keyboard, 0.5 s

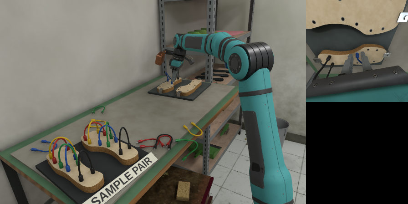R 101 415 1298, -21 97 8, -35 0 -94, 24. Camera 490, -2 39 92, 100 6 0

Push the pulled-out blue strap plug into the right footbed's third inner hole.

> a4 r48 s11 i4 e31 j5
